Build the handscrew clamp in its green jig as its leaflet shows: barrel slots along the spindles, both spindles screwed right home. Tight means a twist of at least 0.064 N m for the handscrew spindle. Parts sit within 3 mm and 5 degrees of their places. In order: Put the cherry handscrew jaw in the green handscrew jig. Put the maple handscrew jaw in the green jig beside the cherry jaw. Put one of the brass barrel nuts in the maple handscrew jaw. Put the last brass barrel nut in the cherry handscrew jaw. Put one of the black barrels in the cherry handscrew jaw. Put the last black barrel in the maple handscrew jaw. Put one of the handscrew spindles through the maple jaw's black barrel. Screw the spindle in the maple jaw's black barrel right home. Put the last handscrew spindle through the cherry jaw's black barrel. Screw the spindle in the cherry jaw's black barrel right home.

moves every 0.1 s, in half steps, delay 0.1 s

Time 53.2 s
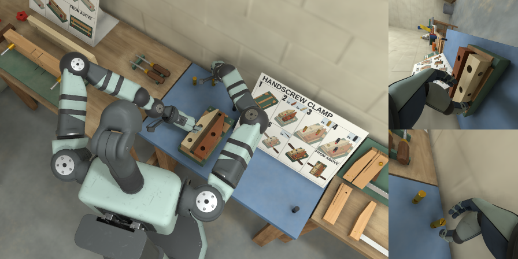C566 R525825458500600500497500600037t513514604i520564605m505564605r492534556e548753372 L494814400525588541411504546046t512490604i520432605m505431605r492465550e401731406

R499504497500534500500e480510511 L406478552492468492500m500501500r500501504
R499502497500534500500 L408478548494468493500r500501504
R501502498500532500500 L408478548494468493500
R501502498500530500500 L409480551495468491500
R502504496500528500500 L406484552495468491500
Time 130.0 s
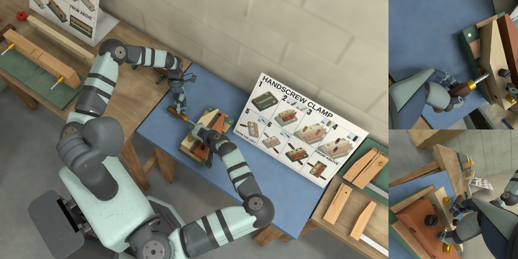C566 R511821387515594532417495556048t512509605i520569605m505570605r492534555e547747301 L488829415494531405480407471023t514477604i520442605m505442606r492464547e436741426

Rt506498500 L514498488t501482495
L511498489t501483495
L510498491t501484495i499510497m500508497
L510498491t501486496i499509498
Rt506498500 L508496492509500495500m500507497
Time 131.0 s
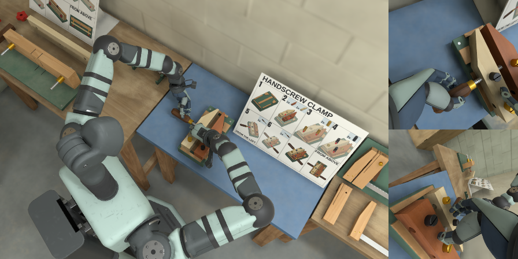C566 R510821388515594532417495555048t513509605i520569605m505570605r492534555e547747301 L492828413501553415467420450023t513478604i520443605m505443605r492464547e430734426

L499496491531500478500i500506499m500505499
L499496491531500478500i499506499
L499496491530500480500
L499496491530500480500t501489497
L498496490528500479500t501490498i499506499m499504499
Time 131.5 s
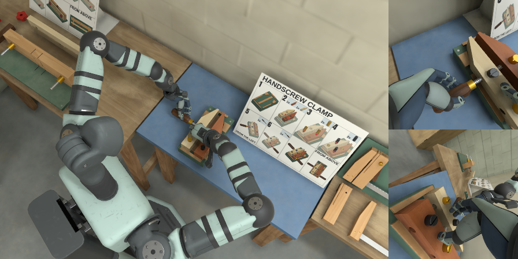C566 R510821388515594532417495555048t513509604i520569605m505570605r492534555e547747300 L492828412513574434453445431023t513478604i520442605m505442606r492464547e422729426

L497498492525500482500t501491498i500505499
L499498493517500490500
hold
L500500496501500498500t501492498
Rt505499500
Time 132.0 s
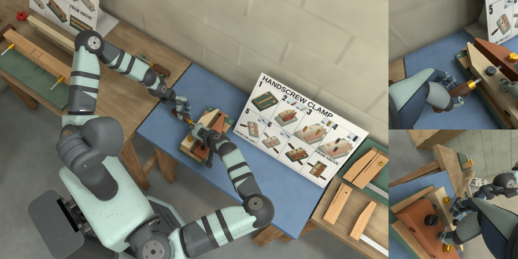C566 R511821388515594532417495555048t513509604i520569605m505570605r492534555e547747300 L492827412520580444449459424024t513478604i520442606m504442606r492464547e419729426

hold
Lt501491498
Lt501490497i499506498
Lt501489497m500505498
Lt501490498i499506499
L502500496t500496500i500503500m500502500
Lt500501500i500500501m500500501
Li500499500m500499500
Rt505500501 Lt500501500
L500500496i500499500m500499500
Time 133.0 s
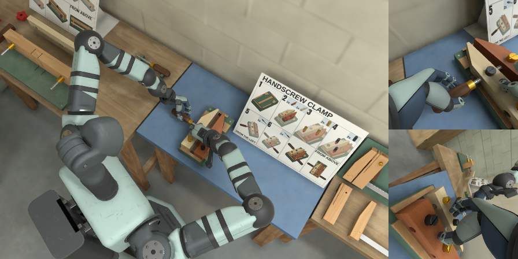C566 R511821388515594532417495556048t513509604i520569605m505570605r492534555e547747300 L492828412520580443449459424027t513480604i520441606m504441606r492464547e420729426

Lt500502500i500498500m500498500
Lt500505500i500494500m500493500r500501501
Lt500506500i500494499m500493499r500501504
Rt505499500 Lt500505500m501495499r500502505
Lm501499500r500502506
Lr500501504
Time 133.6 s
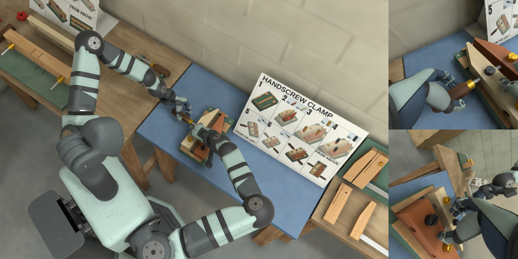C566 R511821387515594532417495556047t513509605i520569605m505570605r492534555e547747300 L492828412520580443449459425039t513486604i520434605m505434605r492466551e420729426

Lm500501500
L490500504497498497500r500500503
L477502512492494492500r500500503
L470502515487490490500r500500503
Rt505497500 L470502515483486489500
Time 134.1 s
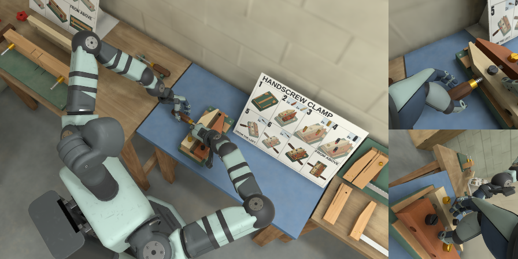C566 R511821387515594532417495555047t513510604i520569605m505570605r492534555e547747301 L489828413524577441450458425040t513487604i520434605m505435605r492466556e412732427

L476506511479484489500
L487504505474484489500
Rt505498501 L495502502471482486500
L496502500471482486500r500500499
L494504500474482485500
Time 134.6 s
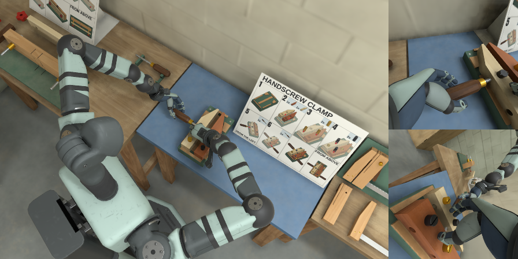C566 R510821387515594532417495555048t513509604i520569605m505570605r492534555e547747300 L485828415542559431456447428040t513487604i520434605m505435605r492466557e399742429

L496502500475482481500
L496502500475482481500r500500499
L494502500475480483500
L494504498475478487500
Rt505499500 L496504498474478489500
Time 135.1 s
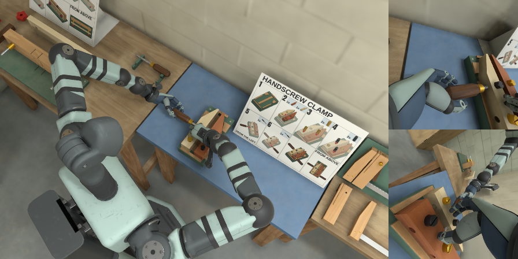C566 R510821388515594532417495555048t513509605i520569605m505570605r492534555e547747300 L484829416562533429459437434040t513487604i520434605m505435605r492466556e389752428

L497502497474478489500
L497502497475478487500
L496502494478478486500
Rt505498500 L495502496480478485500
L497502497484482487500
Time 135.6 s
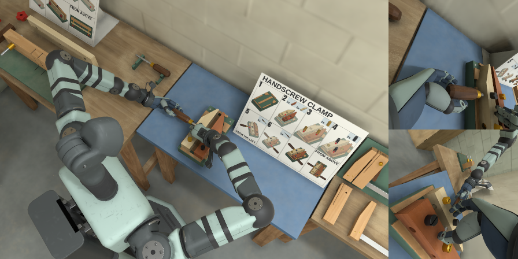C566 R510821387515594532417495556048t513509605i520569605m505570605r492534555e547747300 L484829416578510439464427441040t513487604i520434605m505435605r492466555e385759427

L500500496487488490500
L500500496494494493500
Rt505499500
hold
hold
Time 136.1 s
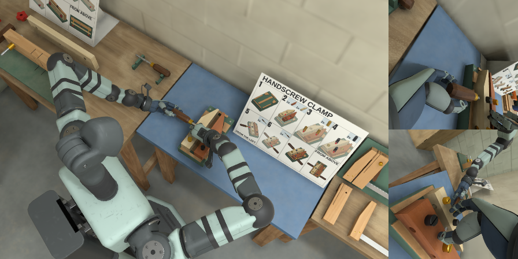C566 R511821387515594532417495556048t513509604i520569605m505570605r492534555e547747300 L484829416583501445463426444040t513487604i520434605m505435605r492466555e386761427

L501498498
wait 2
L500498500488500508500t500499500m500501500
L500500500473500517500t500498500i499501500
L501500498448500535500t500494499i499503500m500503499r500500499
L501498498424502552500t499500500i500500501m500501500r500500501
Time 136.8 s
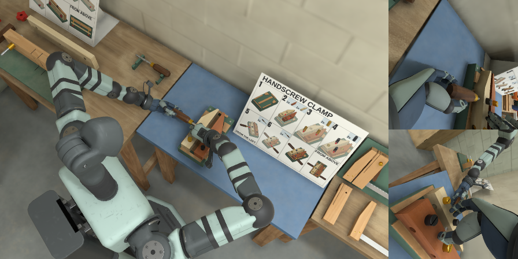C566 R510821387515594532417495556048t513509604i520569605m505570605r492534555e547747300 L484829416583500445474411461037t513485604i520435605m505436605r492466555e386758428

L501496498413502561500t500501500i500501500r500500501
L501498498410500564500
L501498498407500565500
L499498497408502563500t500499500i500501500m500502500r500500499
L500498496411502562500t500495500i500504500m500505500
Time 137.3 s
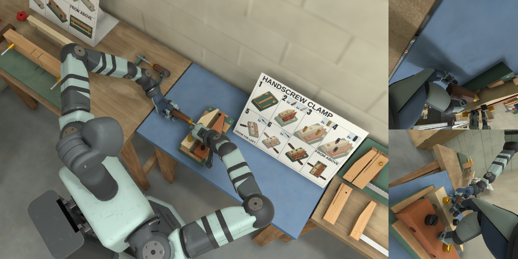C566 R511821387515594532417495556048t513509604i520569605m505570605r492534555e547747300 L484829416584500445527413542036t513485604i520436605m505437605r492466556e403754432

L500500496414502559500m500505500
L500500496439502542500i500505500m500505500
L498498495476500516500t500496500i500504500m500504500
L500496496528500479500i500504500
L499496497570500452500t500499500i500499500m500501500
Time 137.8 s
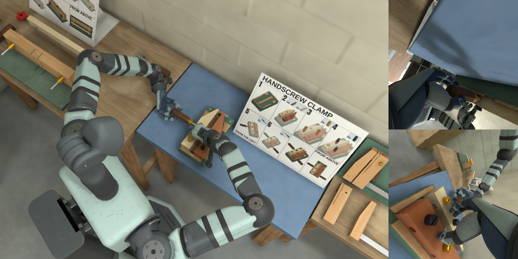C566 R511821388515594532417495556048t513509604i520569605m505570605r492534555e547747300 L484829416583500445545442568025t513481605i520442605m505443605r492466555e409760433

L499496497591498439500t500495499i500501500m500503499r500500499e447442493
L499498497594498436500t500490498i500503499m500505498r500500497
L499500497594500438500t500488497i499505499m500506498
Rt504498500 L499500497594500438500t500488497i499506499m500508498
L499500497592500437500t499488497r500500498
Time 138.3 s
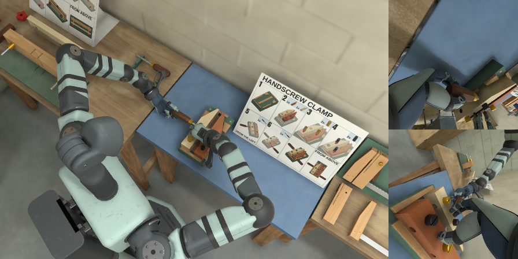C566 R511821387515594532417495556048t513509604i520569605m505570605r492534555e547747301 L484829416583500445495400493023t514479604i520443605m505443605r492466552e392753429

L499500497592500437500r500500498
L501500498592498437500r500500498
L502500496589498438500r500500498
Rt505499501 L500500496589500438500
L500500496587500439500t499490498i500504499m500506498r500500498
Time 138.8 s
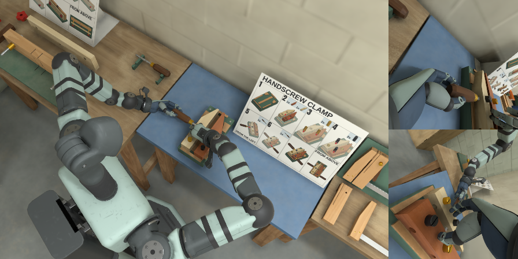C566 R510821387515594532417495555048t512509604i520569605m505570605r492534555e547747301 L484829416583501444451454426023t514479604i519444605m505444606r492466550e393765430

L499500493563500453500t500496499i500502500m500503499r500499500
L499500493532500475500t500501500i500499500m500499500r500500501
L500498496486500507500
L502498496442500539500e451442499
L501498498420500555500t500501500i500499500m500499500
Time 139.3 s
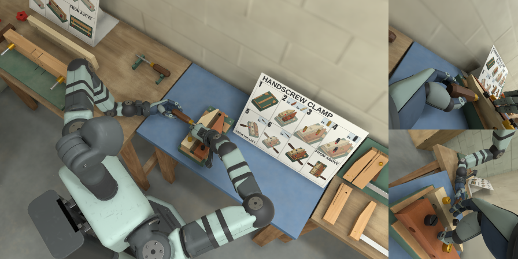C566 R510821388515594532417495556048t513509605i520569605m505570605r492534555e547747301 L485829416583500445448466422026t514480605i520442605m506442606r492466550e395769430

Rt504499500 L499500497415500557500t500502500i500498500m500498500
L499500497413502561500t500505500i500494500m500493499r500500501
L498500499410502564500t499504500i500494500m500493499r500500503
L499500502409502566500i500496500m500496500r500500504
L500500500409502566500i500499500r500500504
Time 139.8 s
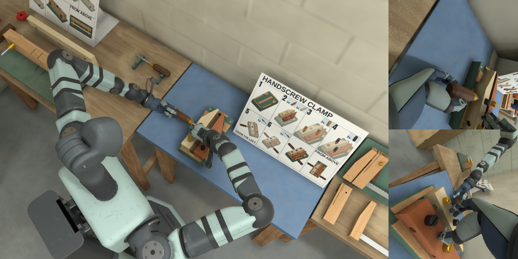C566 R510821387515594532417495556048t513509605i520569605m505570605r492534555e547747301 L484829416583499445486403481037t513485604i520436605m506435605r492466553e390755429

L501498498407502565500m500501500
L501500498407502565500
L501500498407502565500t500496500i500503500m500504500r500500501
L502498496408502563500t500495500i500505500m500505500
L500498496423502554500t500495500i500505500m500505500
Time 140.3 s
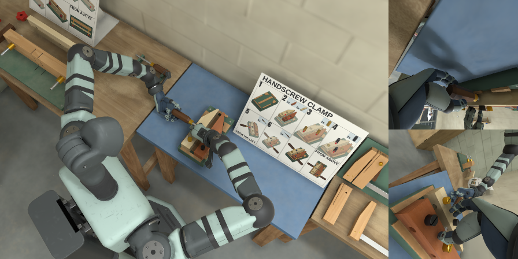C566 R511821387515594532417495556048t513509605i520569605m505570605r492534555e547747300 L485829416584500445540431561031t513482604i520438605m506438605r492466555e408758432

L498500495454502533500t500496500i500505500m500506500
L500498496497500503500t500499500i500501500m500501500
L499498497546498467500t501495499i500501499m500501499r500500499
L499498497581498443500t501490498i500503499m500503498r500500497
L499498497592500437500t501489497i499504499
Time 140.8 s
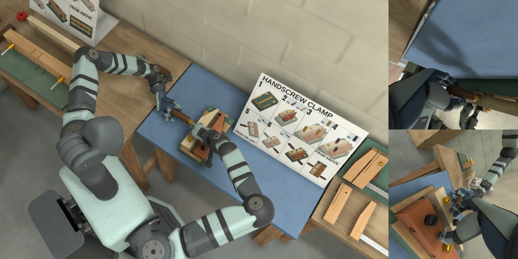C566 R510821387515594532417495556048t513509604i520569605m505570605r492534555e547747300 L485829416584499445533421552025t513479604i520442605m505442605r492466555e406755432

L499498497594500438500t500489497i499505499m500505498e436474488
Rt504499500 L498500499594498438500r500500498
L498500499592498437500t500489498i500506499m499506499r500500498
L501500498594500438500r500500498
L501500498591500439500r500500498
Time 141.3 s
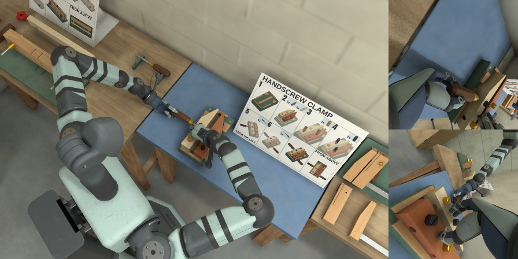C566 R510821387515594532417495556048t513509604i520569605m505570605r492534555e547747301 L485829416583500444480407470023t513478604i520443605m505443605r492466551e389755429

L501500498589498438500
L502498496587498439500t499488497i499506499r500500498
L502498496586500441500
L500500496580500445500t500491498i499505499m500503499
L500500494557500459500t501497500i500501500m500501500
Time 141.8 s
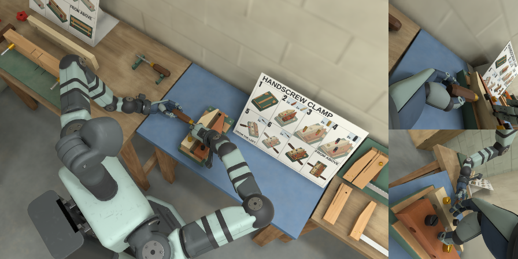C566 R511821387515594532417495556048t513509604i520569605m505570605r492534555e547747300 L485829416583501445447475419023t513478604i520443605m504443605r492466549e398771430

Lt501501500i500499500m500499500r500500501
L500498496477500514500
L501498498436500543500t500501500i500499500m500499500
L501498498418500556500t500501500m500499500
Re502510501 L499500497417500558500t500503500i500497500m500497500e445436487
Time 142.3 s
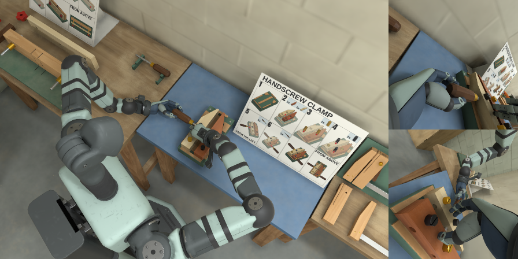C566 R511821387515594532417495556048t513509604i520569605m505570605r492534555e547747300 L485829416583500445454446430027t513481605i520441605m504442605r492466550e393764430

L498500499413502561500t500505500i500495500m500495500r500500502
Rt504500501 L498500499411502562500i500495500m500495500r500500504
L500500500409500566500i500497500m501497500r500500504
L500500500408502568500i500499500r500500503
L503498499409502566500r500500502
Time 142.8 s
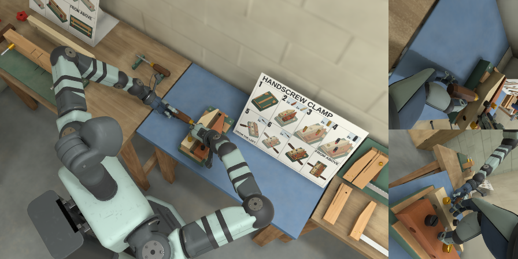C566 R510821387515594532417495556048t512509605i520569605m505570605r492534555e547747300 L484829416584499445500400501037t513485605i520436605m505436605r492466554e395752430

L501500498407502567500t500498500i500501500r500500502
L501500498407502565500t500495500i500504500m500504500
L500500496408502563500t500494500i500506500m500505500
L498498495428502548500t499495500i500506500m500505500
Rt503499500 L498498495458500528500t499496500i500505500m500505500
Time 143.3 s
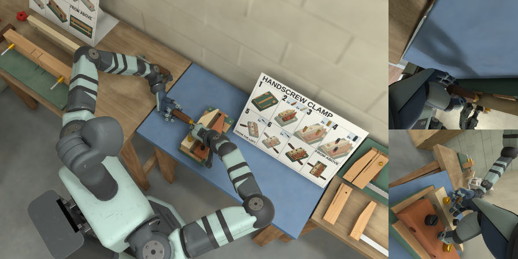C566 R511821387515594531417495556048t513509605i520569605m505570605r492534555e547747300 L485829416583500445546445570027t513481605i520441606m505441605r492466556e410761433

L499498497484500513500t500496499i499501499m500501499r500500499
Lt501492498i499502499m500502499r500500498
Lt501491498r500500497
L500500496t501493498
Lt501491498i500505499m500504499r500500498
L499500497523500482500r500500498
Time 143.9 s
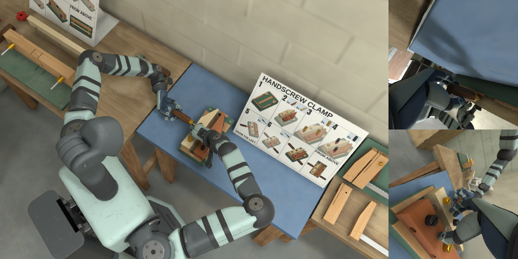C566 R510821387515594532417495556048t512509605i520569605m505570605r492534555e547747300 L485829416583501445549453573023t512479604i520442605m505443605r492466553e411763433

L501498498559500458500t501489498i499506499r500500498
L501498498585498443500r500500498
L501498498594498436500t501488497i499506499m500504499r500500498
L500498500594500436500i499507499r500500498
L500500500592500437500r500499498e434504487
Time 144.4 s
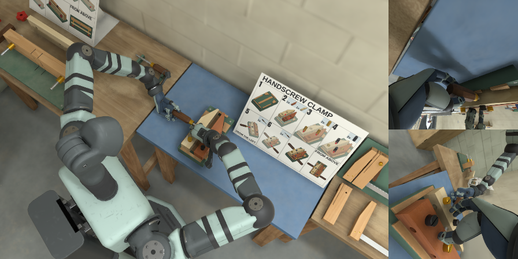C566 R510821387515594532417495556048t512509605i520569605m505570605r492534555e547747300 L485829416583500445517405526022t512478604i520443605m505444605r492466550e400750431

L501500498594498438500
L501500498592498437500m499505498r500499499
L503498499591500439500
Rt504500500 L501498498588500440500
L502498496587500439500m500504499r500499499
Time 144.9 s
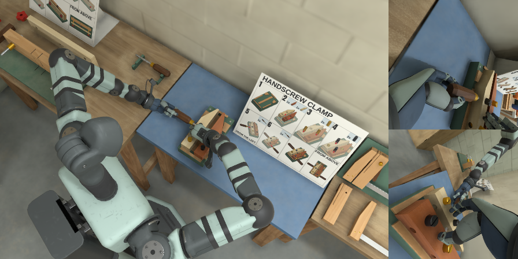C566 R510821387515594532417495556048t512509605i520569605m505570605r492534555e547747300 L485829416583500444464424446022t512478604i520443606m505444604r492465548e390760429

L502498496584500440500
L500498496577498446500t501492498i500505499m500503499
L500498494551498463500t500498500i500501500m500501500r500501500
L500498494514500488500t500501500i500499500m500500499r500501501
L502498496467502521500m500499500
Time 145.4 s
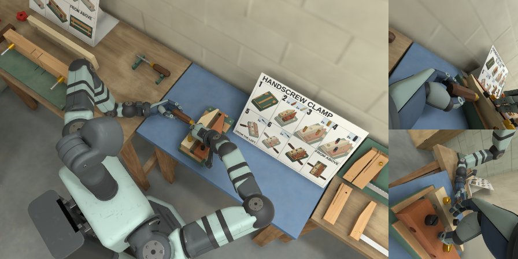C566 R511821387515594531417495556048t512509604i520569605m505570605r492534555e547747300 L485829416584501445446488417023t512478604i520442606m505444605r492465547e401775430

L501498498430502547500t500501500i500499500
L500496500417500558500t500501500m500499500
Re503508499 L500498500416500560500t501504500i500496500m500496500e448432489
L500500500413502561500t501506500i500495500m500493500r500501503
L498500499410502564500t501505500m500493500r500501505
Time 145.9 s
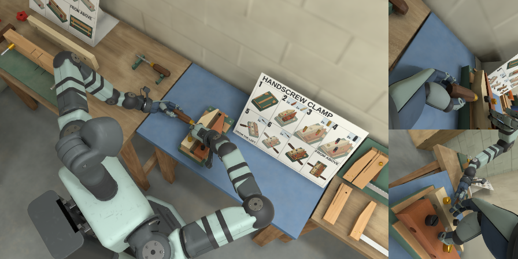C566 R510821387515594532417495556048t512509604i520569605m505570605r492534555e547748300 L485829416583499445465422449030t512482604i520439606m505440605r492465548e389757429

L498500499409500566500m501497501
L501500498409500566500r500500504
L501500498407502567500r500500503
L501500498407502567500t500498500i500503500m500501500
L502500496408502563500t500495500i500506500m500504500
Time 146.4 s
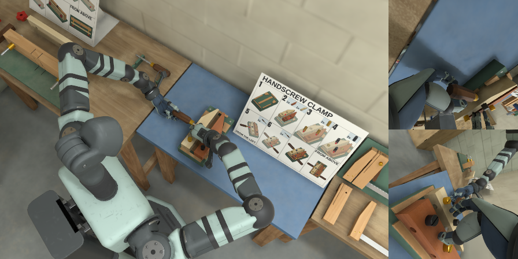C566 R511821387515594532417495556048t512509604i520569605m505570605r492534555e547748300 L485829416584500445520407530037t512486604i520436606m506436606r492466555e404752432

Rt504500501 L500498496409502561500t500495500i500507500m500506500
L497498497433502545500t500495500i500506500
L497498497466502523500t500496500m500505500
L500498496518500488500t500500499i500503499m500501499
L502498496564498456500t501495499i500505499m500503499
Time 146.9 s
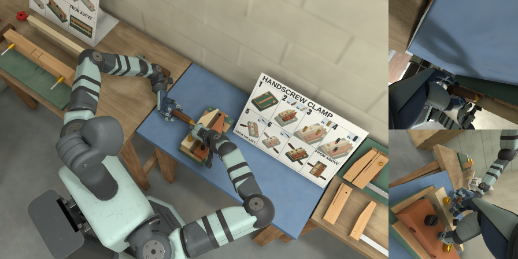C566 R510821387515594531417495556048t512509605i520569605m505570605r492534555e547747300 L485829416583500445548450572025t512481605i520443606m505442606r492466555e411760433

L501498498587498439500t501490498i499506498m500504498r500500498
L498498499592500437500t501487497i499507498m500505498
Rt504500500 L500498500594500436500r500500497
L501498498594500436500i499509498m500505499e434504487
L499500497594498436500r500500498
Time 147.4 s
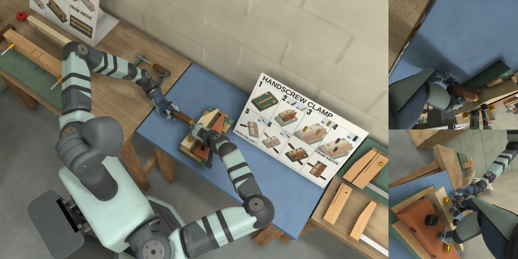C566 R511821387515594532417495556047t512509605i520569605m505570605r492534555e547748300 L485829415583500444503400506023t513479604i520443606m506443605r492466553e396750430

L501500498594498436500r500500498
Rt504500500 L501498498589500438500r500500498
L502498496588500440500
L502498496586498441500r500500498
L500498496584500440500
